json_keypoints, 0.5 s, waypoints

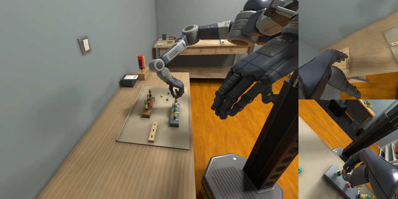R 425 -272 923, 1 0 -100, -99 13 -1, 7, tips 15 34 125, 24 57 126, 6 55 126, -10 41 66, -21 39 60. L 443 230 1207, 0 0 -100, -100 0 0, 96, tips 15 12 123, 21 -106 124, 4 -106 125, -13 -107 122, -28 -104 102. Base. Camera 669 457 1402, -9 -83 -55, -98 15 -8
{"right": {"points": [424.1, -271.7, 1042.6, 438.8, -273.5, 922.8, 411.6, -269.9, 922.5], "thumb": [14.6, 33.7, 124.7], "index": [23.9, 56.9, 125.6], "middle": [6.2, 55.3, 125.5], "ring": [-10.3, 40.6, 65.6], "little": [-21.3, 39.1, 59.5]}, "left": {"points": [443.0, 230.0, 1326.6, 384.7, 230.2, 1206.7, 500.7, 230.1, 1206.5], "thumb": [15.1, 12.0, 123.1], "index": [21.1, -105.7, 124.2], "middle": [4.0, -106.2, 125.3], "ring": [-12.5, -106.9, 121.5], "little": [-28.1, -104.4, 102.2]}, "base": [0.0, 0.0, 0.000]}

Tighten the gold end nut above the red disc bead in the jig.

{"right": {"points": [422.7, -274.4, 1042.0, 427.8, -284.2, 922.1, 421.0, -265.4, 922.0], "thumb": [16.0, 46.9, 120.9], "index": [22.4, 48.2, 123.0], "middle": [6.2, 50.8, 123.2], "ring": [-10.3, 40.6, 62.6], "little": [-20.8, 39.1, 56.5]}, "left": {"points": [443.3, 229.2, 1326.7, 384.9, 229.4, 1206.8, 500.9, 229.4, 1206.5]}}
